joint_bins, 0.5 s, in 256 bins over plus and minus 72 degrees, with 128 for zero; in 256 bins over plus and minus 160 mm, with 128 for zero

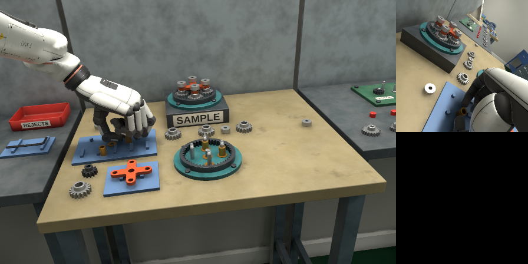R joints -3 32 80 -66 88 79, 703 -104 862, 0 -3 -100, 4 -100 3, 10, tips 25 44 155, 25 90 156, 9 62 105, -14 58 94, -30 55 85. Torso joints 363. Base. Camera -70 -291 1289, 88 1 -47, -2 -100 -6

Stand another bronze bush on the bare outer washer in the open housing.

128 128 128 128 128 128 1 127 133 128 128 122 128 128 128 128 128 128 128 128 128 128 128 128 128 128
